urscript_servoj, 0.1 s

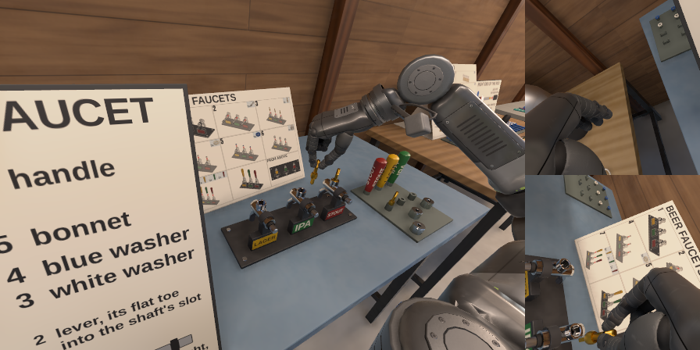R joints 93 109 -51 115 116 -78 -25, 324 -455 198, 16 -10 -98, 82 57 7, 0, tips 15 37 124, 16 54 126, 6 45 65, -10 42 58, -22 41 52. L joints 113 69 -50 132 97 -110 61, 340 268 237, 0 0 -100, -100 0 0, 96, tips 15 12 123, 21 -106 124, 4 -106 125, -13 -107 122, -28 -104 102. Torso joints 197. Base. Head -45 29. Camera 128 -64 439, 55 -61 -57, -69 -71 10
servoj([1.6202, 1.9103, -0.8914, 2.0092, 2.0224, -1.3628, -0.4443]) # right
rq_move(255) # right
set_thumb([0.015, 0.037, 0.124]) # right
set_index([0.016, 0.054, 0.126]) # right
set_middle([0.006, 0.045, 0.065]) # right
set_ring([-0.010, 0.042, 0.058]) # right
set_little([-0.022, 0.041, 0.052]) # right
servoj([1.9710, 1.2039, -0.8659, 2.2993, 1.6948, -1.9130, 1.0706]) # left
rq_move(0) # left
set_thumb([0.015, 0.012, 0.123]) # left
set_index([0.021, -0.106, 0.124]) # left
set_middle([0.004, -0.106, 0.125]) # left
set_ring([-0.013, -0.107, 0.122]) # left
set_little([-0.028, -0.104, 0.102]) # left
set_torso([0.197])
set_base([0.000, 0.000, 0.0000])
set_head([-0.7780, 0.5040])

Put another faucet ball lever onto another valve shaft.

servoj([1.6024, 1.9101, -0.9480, 2.0540, 1.9877, -1.2640, -0.4175]) # right
set_thumb([0.016, 0.044, 0.122]) # right
set_index([0.017, 0.047, 0.124]) # right
set_ring([-0.010, 0.041, 0.058]) # right
set_little([-0.021, 0.041, 0.052]) # right
servoj([1.9709, 1.2045, -0.8655, 2.2993, 1.6956, -1.9126, 1.0706]) # left
set_base([0.000, 0.000, -0.0001])
set_head([-0.7762, 0.5039])
